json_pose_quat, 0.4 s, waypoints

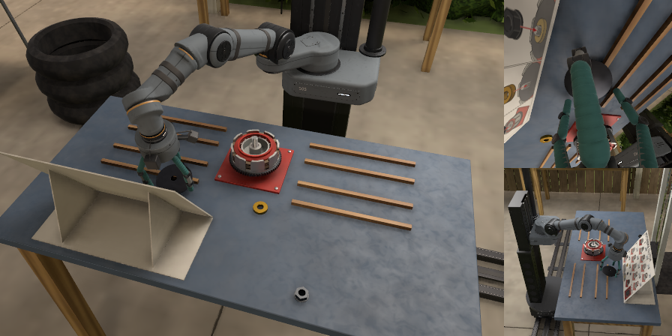R 559 -311 19, -20 1 -98, -36 -93 7, 116. Base. Camera 1309 148 893, -68 -21 -70, -27 96 -2
{"arm": {"position": [0.559, -0.311, 0.019], "rotation": [0.014, 0.977, -0.188, -0.100], "gripper": 0.116}, "base": [0.000, 0.000, 0.000]}

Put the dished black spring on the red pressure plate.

{"arm": {"position": [0.558, -0.311, 0.018], "gripper": 0.091}}
